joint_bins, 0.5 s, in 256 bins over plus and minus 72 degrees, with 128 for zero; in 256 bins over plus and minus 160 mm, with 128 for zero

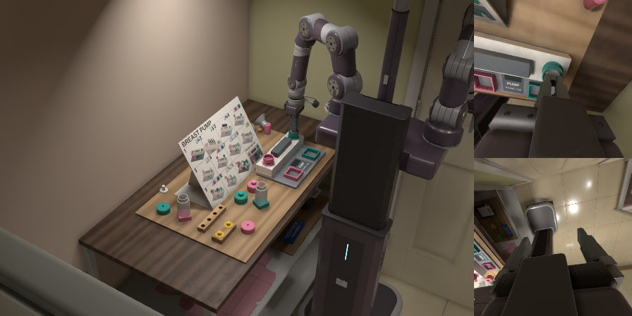R joints 3 5 15 139 0 21 -3, 288 -198 1140, 0 0 -100, 0 -100 0, 94. L joints 65 15 63 94 2 7 27, 179 441 973, 1 0 -100, 100 6 1, 12. Torso joints 885. Base. Camera -1659 -435 2250, 69 44 -58, 54 -84 0

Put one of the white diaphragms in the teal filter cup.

128 128 128 128 128 128 128 255 128 131 129 126 128 126 128 26 128 128 128 128
